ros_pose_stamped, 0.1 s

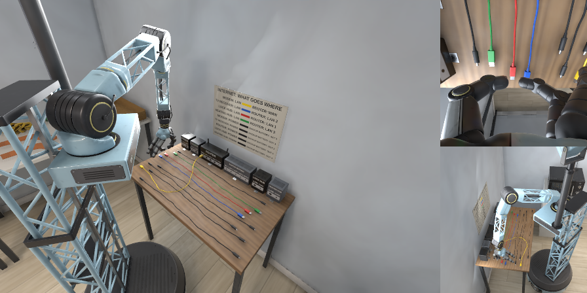R 259 588 61, -4 -4 -100, -81 -59 5, 18, tips 0 -22 158, 30 124 157, 0 20 160, -30 125 157. Base. Camera 322 -640 881, 22 81 -55, 97 -23 5
pose: {position: {x: 0.2591, y: 0.5883, z: 0.0611}, orientation: {x: 0.891, y: -0.454, z: -0.008, w: 0.026}}
gripper: {position: 0.0182}
thumb: {thumb_x: 0.0000, thumb_y: -0.0218, thumb_z: 0.1578}
index: {index_x: 0.0303, index_y: 0.1244, index_z: 0.1568}
middle: {middle_x: 0.0000, middle_y: 0.0197, middle_z: 0.1604}
ring: {ring_x: -0.0303, ring_y: 0.1247, ring_z: 0.1566}
base: {forward: 0.0000, left: 0.0000, turn_left: 0.000}

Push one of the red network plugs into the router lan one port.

pose: {position: {x: 0.2642, y: 0.5776, z: 0.0368}, orientation: {x: 0.915, y: -0.403, z: -0.003, w: 0.021}}
thumb: {thumb_x: 0.0000, thumb_y: -0.0221, thumb_z: 0.1581}
index: {index_x: 0.0303, index_y: 0.1244, index_z: 0.1567}
middle: {middle_x: 0.0000, middle_y: 0.0198, middle_z: 0.1603}
ring: {ring_x: -0.0303, ring_y: 0.1253, ring_z: 0.1567}
base: {forward: 0.0001, left: 0.0000, turn_left: 0.000}
